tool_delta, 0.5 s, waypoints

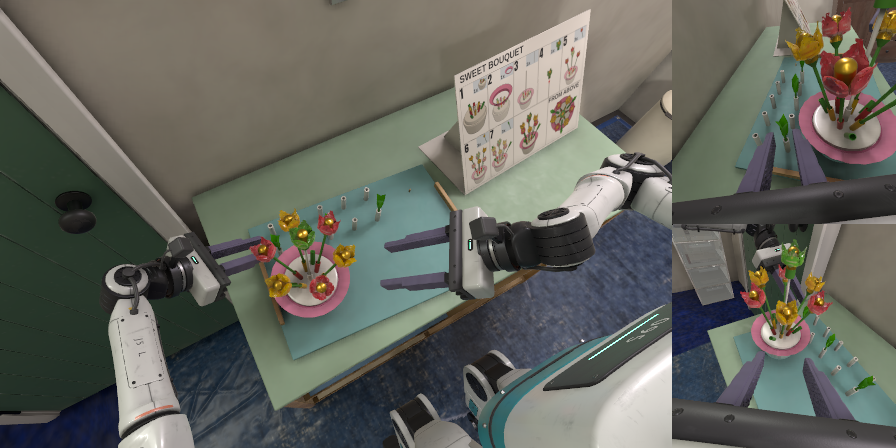R 85 575 224, -75 66 12, 16 0 99, 60. L -170 655 295, 61 59 52, 65 0 -76, 27. Camera 765, -2 88 47, 100 2 0

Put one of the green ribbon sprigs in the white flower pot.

R500500500 L499499522501500500500
